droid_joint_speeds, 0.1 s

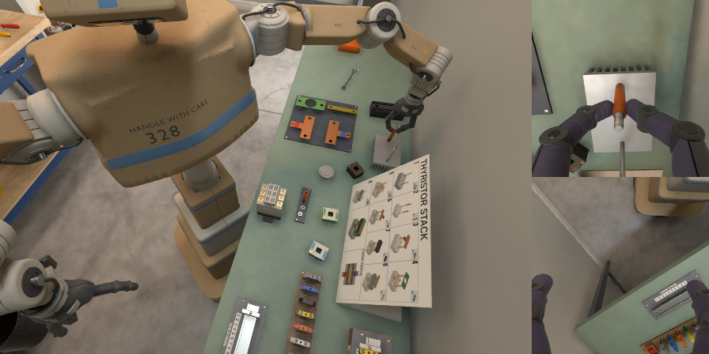R joints -31 140 24 127 -50 22 69, 314 -352 290, 0 0 -100, 0 100 0, 126, tips 0 -74 146, 0 74 147. L joints 86 70 -126 45 -58 26 -68, 274 691 107, 0 -1 -100, 77 63 -1, 8, tips 0 12 146, 0 -13 147. Torso joints 667. Base. Camera 567 -106 918, -43 29 -86, 57 82 -1

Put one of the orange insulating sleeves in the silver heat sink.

[0.00, 0.00, 0.00, 0.00, 0.00, 0.00, 0.00, 0.00, 0.000, 0.000, 0.000, 0.000, 0.000, 0.000, 0.00, 0.00, 0.00, 0.00, 0.00, 0.00, 0.00, 0.95, 0.000, 0.025, 0.010, 0.000, -0.035, 0.010, 0.000, 0.000, 0.000, 0.00]
